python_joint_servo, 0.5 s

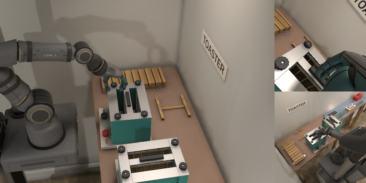R joints -9 -36 3 140 -6 40 13, 344 57 201, 0 1 -100, 100 3 0, 35, tips 13 16 104, 18 63 105, 4 63 106. Torso joints 530. Base. Camera 271 -900 1009, 13 75 -65, 99 -16 0
arm.servo_j([-0.149, -0.628, 0.047, 2.441, -0.105, 0.696, 0.228])
arm.gripper.move(0.035)
arm.move_thumb(0.013, 0.016, 0.104)
arm.move_index(0.018, 0.063, 0.105)
arm.move_middle(0.004, 0.063, 0.106)
torso.move(0.530)
base.move(0.000, 0.000, 0.000)

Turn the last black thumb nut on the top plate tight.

arm.servo_j([-0.735, -0.649, -0.802, 2.282, 0.067, 0.918, -0.945])
arm.move_index(0.018, 0.064, 0.105)
arm.move_middle(0.004, 0.062, 0.105)
